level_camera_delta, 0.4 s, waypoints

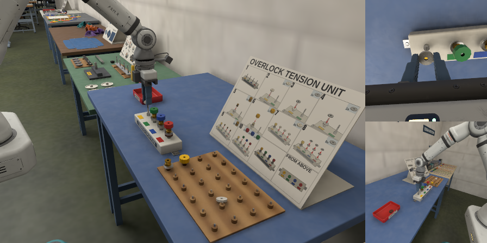R -134 399 996, -1 100 0, 44 0 -90, 25. Camera 497, 0 44 90, 100 1 0

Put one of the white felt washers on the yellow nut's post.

R501503499500500500475
